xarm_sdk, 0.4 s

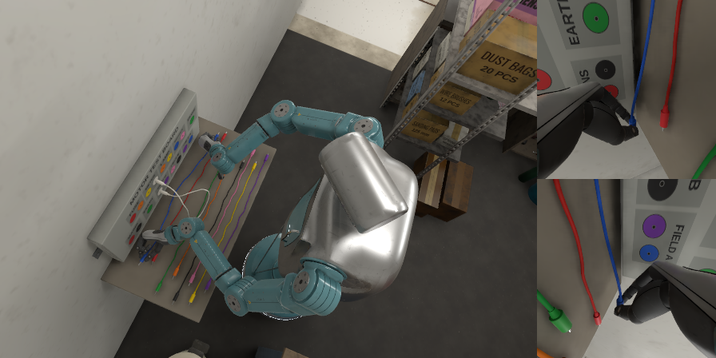R 544 -254 53, -2 -79 -62, 100 -3 1, 0, tips 15 35 125, 16 57 126, 6 43 71. L 559 285 57, 11 78 -62, -99 12 -2, 0, tips 15 -36 124, 16 -58 126, 6 -44 69. Base. Camera 225 421 1346, 3 -42 -91, -92 -37 14
right.set_servo_cartesian([543.8, -254.3, 53.2, 179.1, 51.8, 87.3])
right.set_gripper_position(0)
right.move_thumb(14.8, 35.2, 124.6)
right.move_index(15.8, 56.9, 126.0)
right.move_middle(6.2, 43.3, 71.3)
left.set_servo_cartesian([559.1, 285.2, 56.7, -178.5, 51.7, -95.9])
left.set_gripper_position(0)
left.move_thumb(14.9, -36.0, 124.2)
left.move_index(16.2, -57.8, 126.0)
left.move_middle(6.5, -43.7, 68.9)
base.move(0.0, 0.0, 0.0)

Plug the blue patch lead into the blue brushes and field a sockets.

right.set_servo_cartesian([503.3, -245.9, 101.0, 179.8, 52.0, 105.0])
right.move_thumb(15.9, 47.9, 120.3)
right.move_index(17.9, 44.8, 122.0)
right.move_middle(6.2, 43.4, 67.3)
left.set_servo_cartesian([513.1, 227.4, 124.4, -178.4, 52.2, -111.0])
left.move_thumb(16.9, -47.3, 120.3)
left.move_index(18.0, -44.2, 121.4)
left.move_middle(6.5, -43.8, 64.1)
base.move(0.1, 0.0, 0.0)
